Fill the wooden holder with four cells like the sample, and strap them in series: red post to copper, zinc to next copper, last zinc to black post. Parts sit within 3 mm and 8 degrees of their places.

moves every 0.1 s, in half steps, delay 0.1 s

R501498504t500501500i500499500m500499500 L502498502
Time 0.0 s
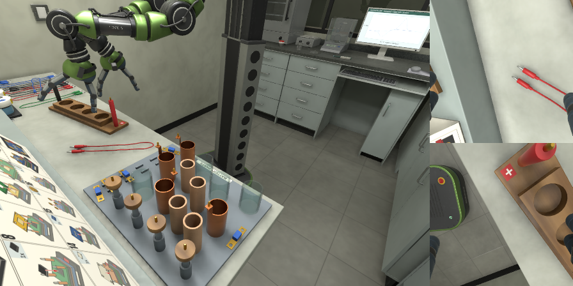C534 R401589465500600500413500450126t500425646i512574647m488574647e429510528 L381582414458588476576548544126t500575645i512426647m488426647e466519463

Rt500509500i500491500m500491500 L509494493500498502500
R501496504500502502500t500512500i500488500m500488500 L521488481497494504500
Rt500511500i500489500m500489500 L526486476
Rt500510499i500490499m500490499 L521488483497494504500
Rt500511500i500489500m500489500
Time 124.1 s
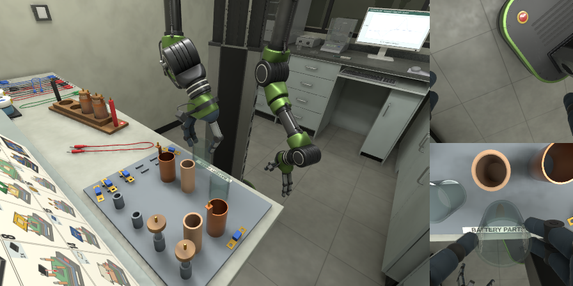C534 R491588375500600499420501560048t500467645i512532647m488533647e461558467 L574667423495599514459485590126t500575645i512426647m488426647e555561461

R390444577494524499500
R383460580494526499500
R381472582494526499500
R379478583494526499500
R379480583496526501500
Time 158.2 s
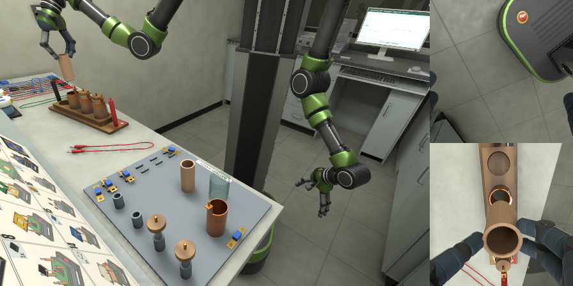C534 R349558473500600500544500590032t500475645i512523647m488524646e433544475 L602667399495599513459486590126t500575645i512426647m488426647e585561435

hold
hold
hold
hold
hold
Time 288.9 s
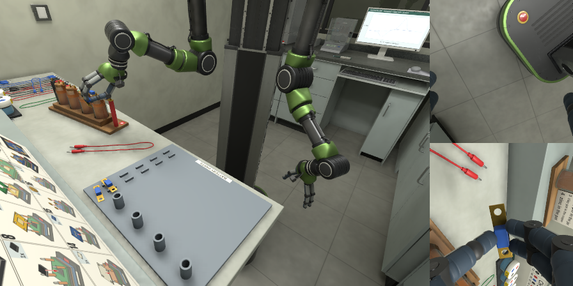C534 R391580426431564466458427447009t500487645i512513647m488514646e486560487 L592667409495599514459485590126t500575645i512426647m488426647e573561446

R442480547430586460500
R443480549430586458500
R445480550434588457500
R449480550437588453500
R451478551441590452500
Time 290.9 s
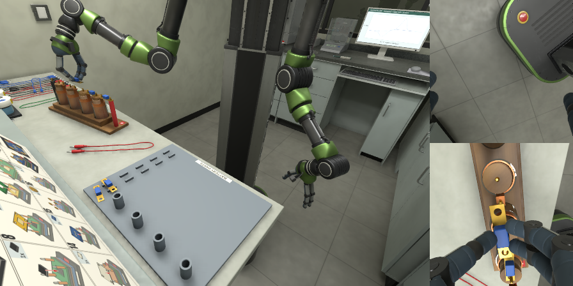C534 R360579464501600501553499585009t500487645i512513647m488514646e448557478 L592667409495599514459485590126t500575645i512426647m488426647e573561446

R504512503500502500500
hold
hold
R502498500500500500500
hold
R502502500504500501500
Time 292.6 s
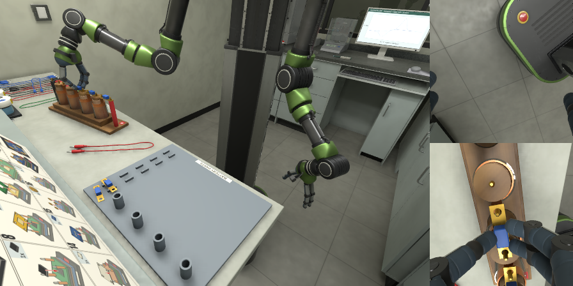C534 R360586465500600504554496584010t500487645i512512647m488514646e451558477 L592667409495599514459485590126t500575645i512426647m488426647e573561446

Rt500504498i500495498m500496498
R502500500t500499500i500499500m500499500
Rt500499500i500502500m500502500
Rt500498500i500503500m500503500
Rt500497500i500504500m500504500
Rt500494500i500507500m500506500
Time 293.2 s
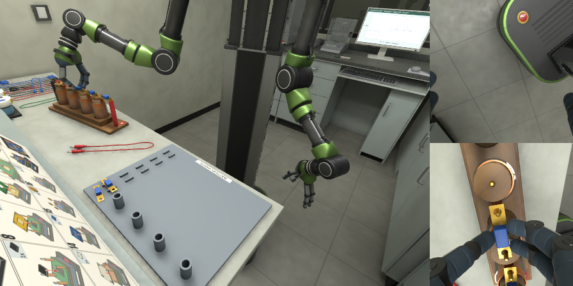C534 R360586465500600504554497584015t500484645i512515647m488517646e451558477 L592667409495599514459485590126t500575645i512426647m488426647e573561446

Rm500504500
Rt500496500m500502500
R502496502
R502482500
R504466499
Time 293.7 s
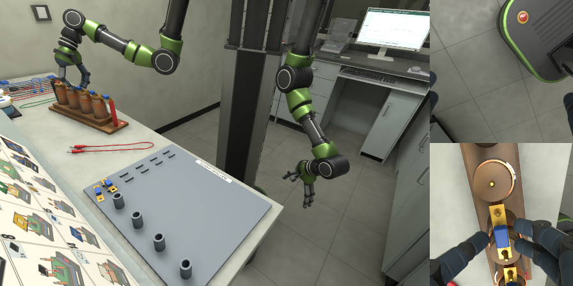C534 R360586465500600504554496584025t500479645i512521647m488520646e451558477 L592667409495599514459485590126t500575645i512426647m488426647e573561446

R513452482500494500500i500500499
R527448462500488500500
R546464433500480500500
R562486409498472498500
R572506392498468498500
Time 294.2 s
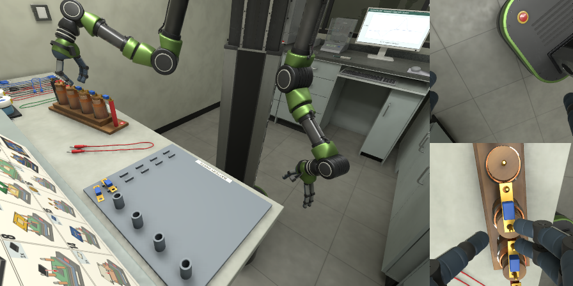C534 R364579458500600504548497588025t500478645i512521646m488520646e450558476 L592667409495599514459485590126t500575645i512426647m488426647e573561446

R576516385498464498500
R578520381498464500500
R578522381498464500500
R578524381496464499500
R578524383496464497500
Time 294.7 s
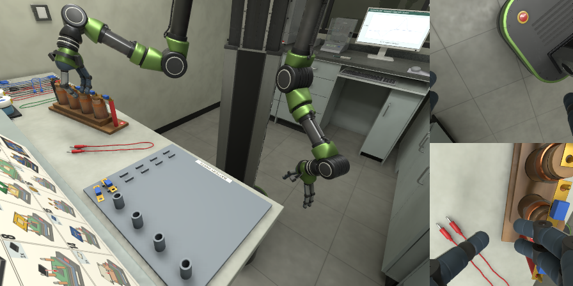C534 R379582435500600504525496597025t500478645i512521646m488520646e459560473 L592667409495599514459485590126t500575645i512426647m488426647e573561446

R578524383496464497500
R578522381498464498500
R578522381498464500500
R578522381498464500500
R578522381496464499500
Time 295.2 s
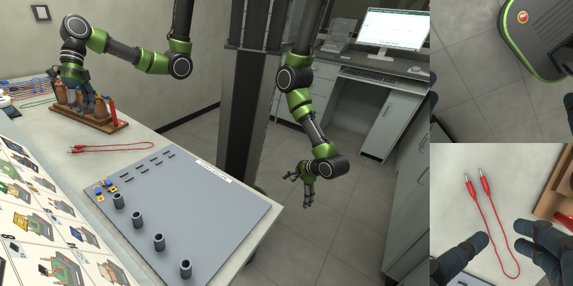C534 R395587408500600503498497600025t500478645i512521646m488520646e463560469 L592667409495599514459485590126t500575645i512426647m488426647e573561446

R576522383496464499500
R576522383496464499500
R578522383496464499500
R578522381496464499500
R578522381498464498500
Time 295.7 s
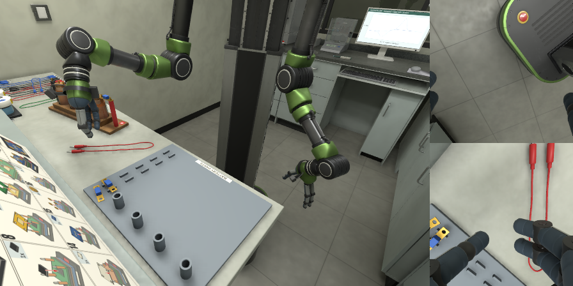C534 R409592387499600502476498597025t500478645i512521646m488520646e462560464 L592667409495599514459485590126t500575645i512426647m488426647e573561446

R576524381498464498500
R576526385498466500500
R567536400496470499500
R556544418496476499500
R537548445498484500500
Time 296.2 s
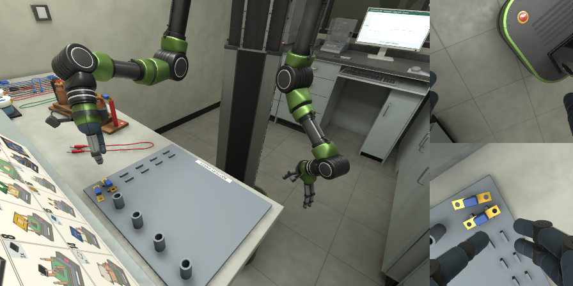C534 R424599362500600501453499588025t500478645i512521646m488520646e459556451 L592667409495599514459485590126t500575645i512426647m488426647e573561446

R521544469498490500500
R508530487
hold
hold
hold
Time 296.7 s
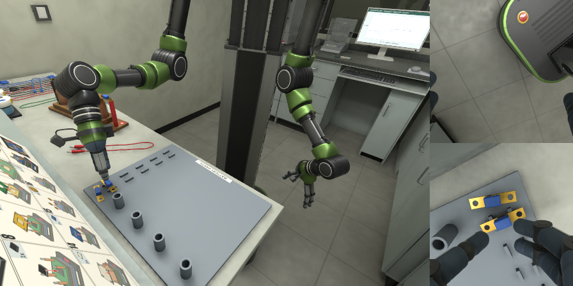C534 R427604358500600500449500586025t500478645i512521646m488520646e459556449 L592667409495599514459485590126t500575645i512426647m488426647e573561447

hold
R505510507t500499500i500501500m500501500
R511522510
R511538510
R509548508t500504500i500497500m500496500
R505546505t500505500i500496500m500495500
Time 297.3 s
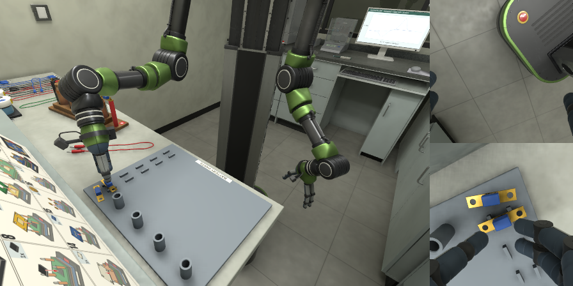C534 R428608359500600500449500586027t500478646i512522646m488521647e460556450 L592667409495599514459485590126t500575645i512426647m488426647e573561446

R504540503t500505500
R502524502t500504500i500496500m500496500
Ri500496500m500497500
Rt500503499i500499500
Rt500505498i500497499m500497499
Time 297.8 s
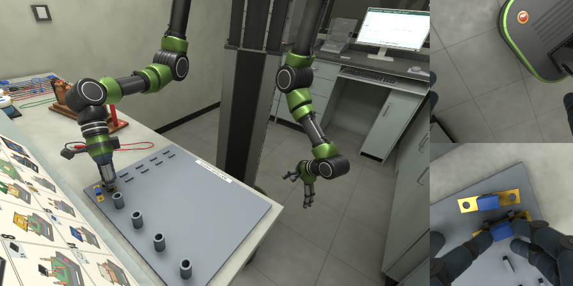C534 R428615359500600500449500586017t500483646i512518647m488515647e460556451 L592667409495599514459485590126t500575645i512426647m488426647e573561446

Rt500506497i500496498
R500500502t500506498i500494498m500496498
Rm500497499
hold
Ri500493498
hold
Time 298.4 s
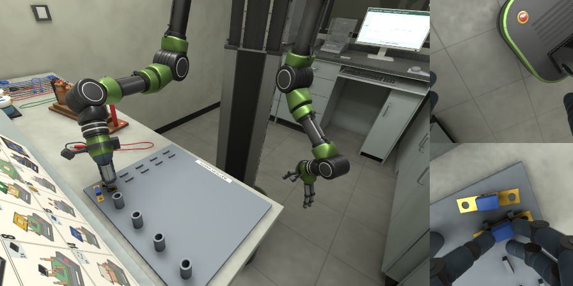C534 R428615359500600500449500586012t500485645i512518646m488510645e460556451 L592667409495599514459485590126t500575645i512426647m488426647e573561446

hold
R500482502
R504464503500496500500
R518452501500484500500
R539454498500466500500
R565472497500444500500
R584488494500426500500
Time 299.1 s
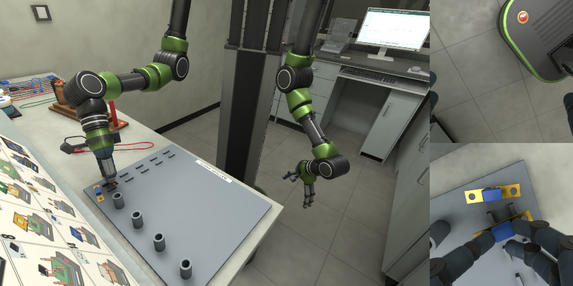C534 R430609359500600500443500582012t500485645i512518646m488510645e461556451 L592667409495599514459485590126t500575645i512426647m488426647e573561446

R596500494500416500500
R599508492500412500500
R588522494500422498500
R572536496500438498500
R547546500500460498500
